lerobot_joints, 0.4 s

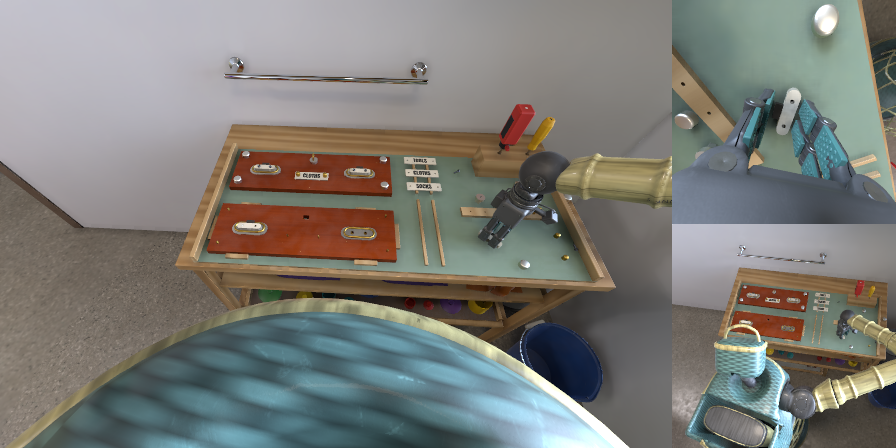R joints 112 55 44 117 89 60 2, 632 -304 36, 0 0 -100, -82 57 -1, 35. Torso joints 664. Base. Camera 120 15 701, 55 13 -82, 22 -97 0
{"j1.pos": 112.0, "j2.pos": 55.0, "j3.pos": 44.3, "j4.pos": 117.2, "j5.pos": 88.7, "j6.pos": 60.2, "j7.pos": 2.2, "grip.pos": 31, "t1.pos": 663.6, "forward.pos": 0.0, "left.pos": 0.0, "turn_left.pos": 0.0}

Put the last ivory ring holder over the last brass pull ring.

{"j1.pos": 112.3, "j2.pos": 55.1, "j3.pos": 44.4, "j4.pos": 117.3, "j5.pos": 88.9, "j6.pos": 60.5, "j7.pos": 2.2, "grip.pos": 0, "t1.pos": 663.8, "forward.pos": 0.0, "left.pos": 0.0, "turn_left.pos": 0.0}
